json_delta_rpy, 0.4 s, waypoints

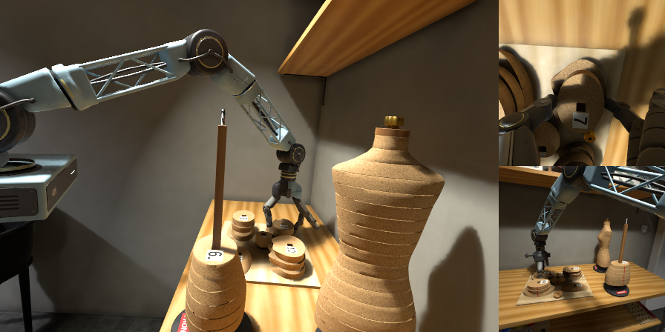R 872 111 55, -1 -1 -100, 90 -43 0, 80, tips 0 -55 176, 30 122 159, 0 49 178, -30 121 160. Camera 329 -734 449, 40 90 -17, 92 -40 7

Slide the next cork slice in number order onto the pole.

{"arm": {"position": {"x": -3.3, "y": -2.8, "z": 37.2}, "grip": 0.41, "thumb": {"thumb_x": 0.0, "thumb_y": 28.1, "thumb_z": -4.1}, "index": {"index_x": 0.0, "index_y": -11.5, "index_z": 8.5}, "middle": {"middle_x": 0.0, "middle_y": -35.9, "middle_z": -8.3}, "ring": {"ring_x": 0.0, "ring_y": -10.3, "ring_z": 8.3}}}
